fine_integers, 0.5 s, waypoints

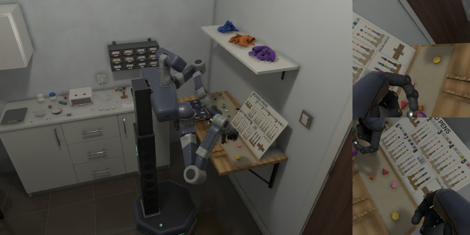R 320 -291 1066, 0 0 -100, 87 49 0, 13, tips 17 27 106, 18 66 108, 6 43 74, -10 40 66, -21 39 59. L 344 -66 1017, 0 0 -100, -76 65 0, 0, tips 10 -37 106, 26 -55 108, 7 -44 73, -10 -41 65, -22 -40 59. Base. Camera -297 -1358 2062, 23 79 -57, 96 -28 0
32003,-29146,106635,-15810,-27137,-50,1297,1704,2682,10625,1752,6637,10756,622,4320,7388,-968,4029,6579,-2140,3945,5923,34426,-6575,101689,13195,-28498,-5,0,1018,-3683,10638,2631,-5482,10833,674,-4384,7279,-971,-4062,6531,-2157,-3968,5851,0,0,0

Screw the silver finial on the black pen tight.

32023,-29167,106629,-15820,-27156,-16,1238,1792,2773,10624,1752,6630,10750,622,4362,7339,-973,4029,6592,-2120,3945,5926,34473,-6547,101640,13185,-28473,4,626,1978,-3159,10630,1791,-6185,10849,669,-4394,7214,-973,-4063,6456,-2113,-3973,5771,10,-9,0
